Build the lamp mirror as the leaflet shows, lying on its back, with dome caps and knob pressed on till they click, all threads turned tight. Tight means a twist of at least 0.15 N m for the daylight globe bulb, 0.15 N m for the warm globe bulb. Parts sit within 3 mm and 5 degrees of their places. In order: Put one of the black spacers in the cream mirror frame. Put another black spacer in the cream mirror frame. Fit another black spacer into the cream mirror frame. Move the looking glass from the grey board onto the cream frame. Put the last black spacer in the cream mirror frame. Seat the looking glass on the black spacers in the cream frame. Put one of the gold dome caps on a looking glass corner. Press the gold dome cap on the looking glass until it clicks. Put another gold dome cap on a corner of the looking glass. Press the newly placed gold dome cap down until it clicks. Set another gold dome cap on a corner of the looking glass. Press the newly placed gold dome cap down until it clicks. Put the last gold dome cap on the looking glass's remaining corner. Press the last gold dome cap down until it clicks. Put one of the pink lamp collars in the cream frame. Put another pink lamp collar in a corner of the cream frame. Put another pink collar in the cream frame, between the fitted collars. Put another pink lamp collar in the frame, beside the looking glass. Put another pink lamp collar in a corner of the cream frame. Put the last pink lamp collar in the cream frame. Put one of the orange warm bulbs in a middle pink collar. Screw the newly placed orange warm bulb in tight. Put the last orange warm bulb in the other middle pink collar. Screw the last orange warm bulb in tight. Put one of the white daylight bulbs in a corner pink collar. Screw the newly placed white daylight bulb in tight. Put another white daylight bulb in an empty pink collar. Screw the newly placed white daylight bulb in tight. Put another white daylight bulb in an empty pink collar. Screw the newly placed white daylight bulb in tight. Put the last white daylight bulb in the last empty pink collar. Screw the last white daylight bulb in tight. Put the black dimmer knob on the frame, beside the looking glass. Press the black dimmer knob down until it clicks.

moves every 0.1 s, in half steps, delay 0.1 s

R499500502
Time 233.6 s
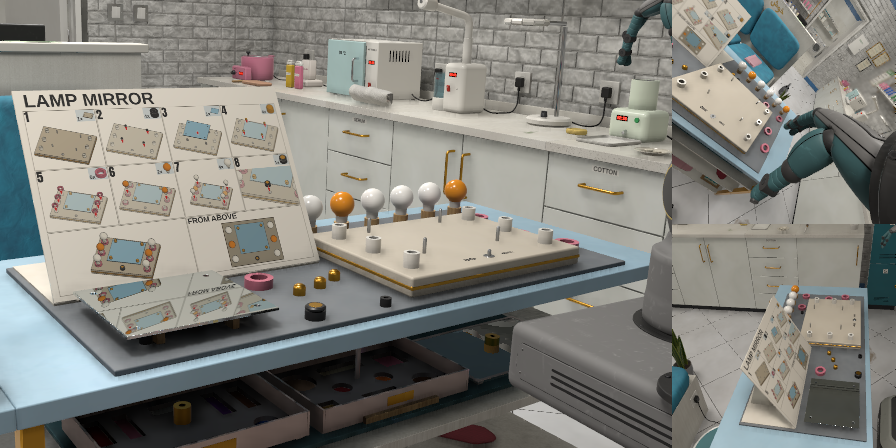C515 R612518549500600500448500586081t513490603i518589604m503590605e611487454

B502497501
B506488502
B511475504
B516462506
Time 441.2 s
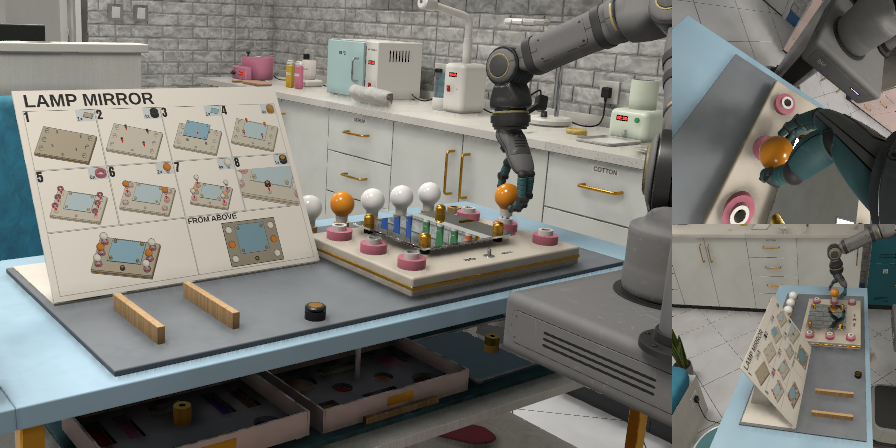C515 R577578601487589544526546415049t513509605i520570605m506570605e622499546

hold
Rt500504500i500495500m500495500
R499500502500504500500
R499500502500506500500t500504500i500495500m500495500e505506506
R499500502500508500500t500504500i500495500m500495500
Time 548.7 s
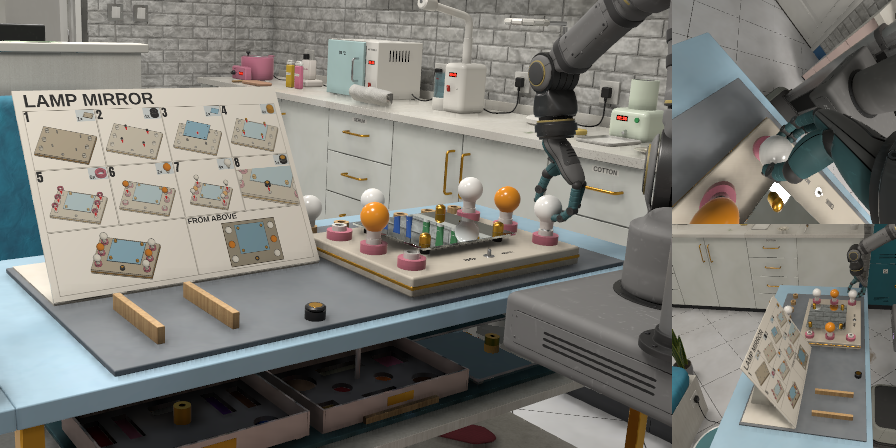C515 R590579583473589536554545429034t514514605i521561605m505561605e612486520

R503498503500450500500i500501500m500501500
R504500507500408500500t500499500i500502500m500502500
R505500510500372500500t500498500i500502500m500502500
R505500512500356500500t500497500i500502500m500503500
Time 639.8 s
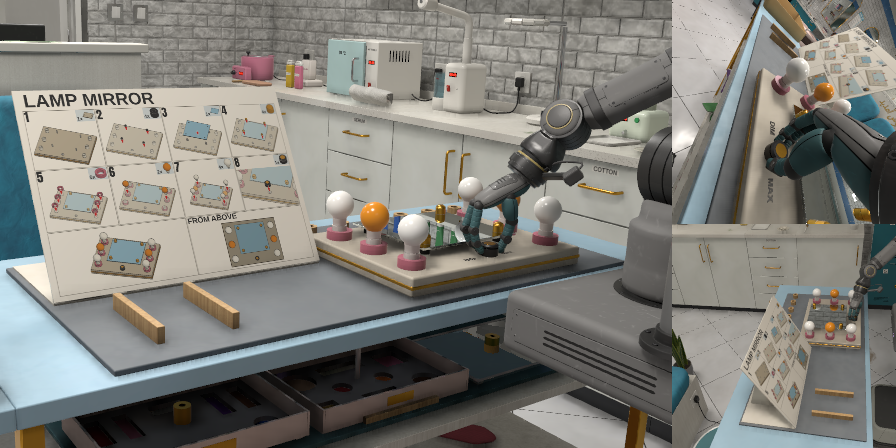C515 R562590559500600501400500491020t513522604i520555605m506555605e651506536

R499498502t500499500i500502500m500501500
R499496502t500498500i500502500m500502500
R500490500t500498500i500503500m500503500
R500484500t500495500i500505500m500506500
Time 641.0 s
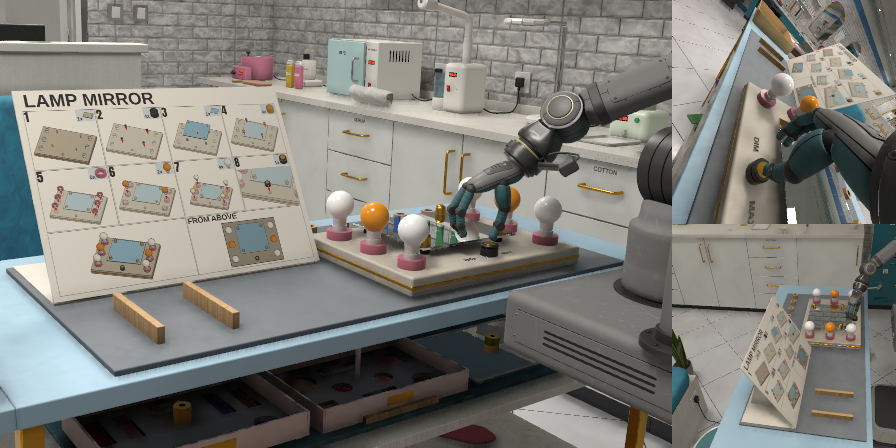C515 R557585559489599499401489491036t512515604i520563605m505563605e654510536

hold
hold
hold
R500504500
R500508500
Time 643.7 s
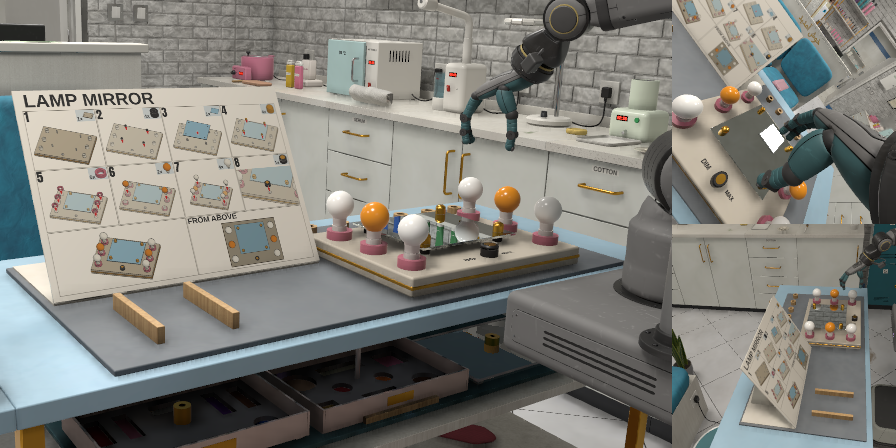C515 R560549565500600501429500571061t513503605i520575605m505576605e645492505

R499494502500506500500
hold
hold
hold
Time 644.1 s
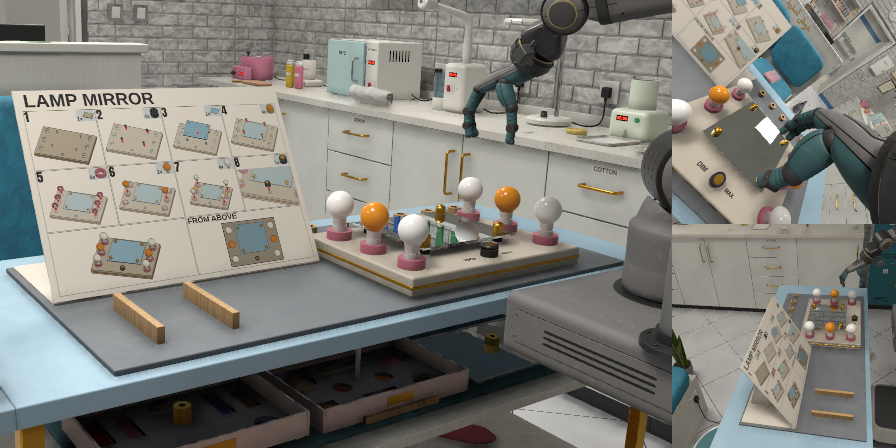C515 R560548565500600500435500576061t513503605i520575605m505576605e645493505

hold
hold
hold
hold
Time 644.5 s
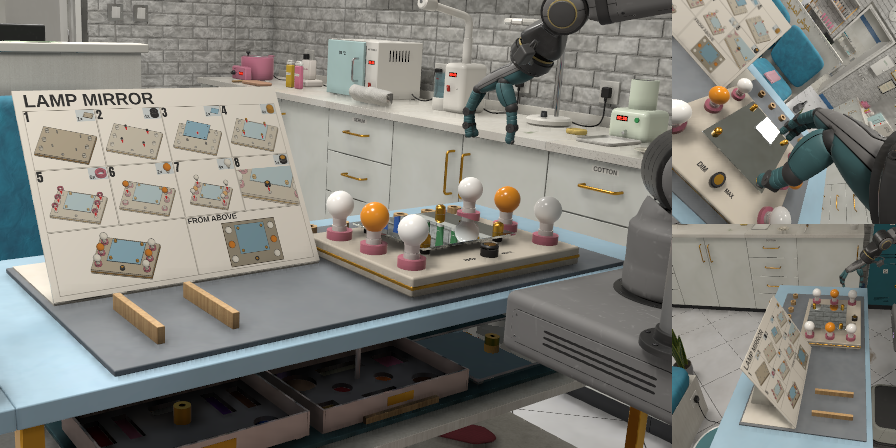C515 R560548565500600500435500576061t513503605i520575605m505576605e645493505

hold
hold
hold
hold
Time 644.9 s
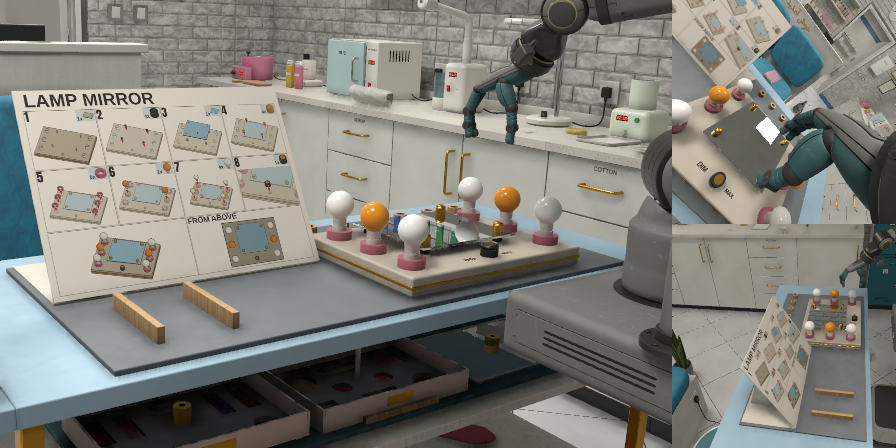C515 R560548565500600500435500576061t513503605i520575605m505576605e645493505

done
